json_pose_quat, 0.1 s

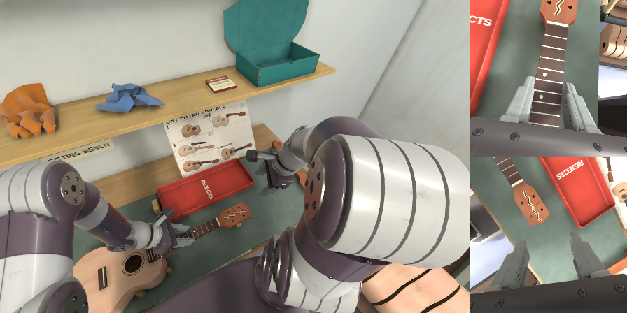R 288 -273 300, 33 16 -93, 90 -36 26, 58. L 323 -10 111, 0 -64 -77, -100 -1 1, 40. Base. Camera 12 -37 799, 60 -31 -74, -46 -89 0
{"right": {"position": [0.288, -0.273, 0.300], "rotation": [0.029, 0.802, 0.567, 0.186], "gripper": 0.058}, "left": {"position": [0.323, -0.010, 0.111], "rotation": [0.243, 0.668, -0.661, 0.241], "gripper": 0.040}, "base": [0.000, 0.000, 0.000]}

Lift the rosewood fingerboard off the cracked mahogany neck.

{"right": {"position": [0.288, -0.273, 0.299], "rotation": [0.030, 0.802, 0.567, 0.186]}, "left": {"position": [0.323, -0.010, 0.117], "rotation": [0.243, 0.668, -0.660, 0.242], "gripper": 0.001}}
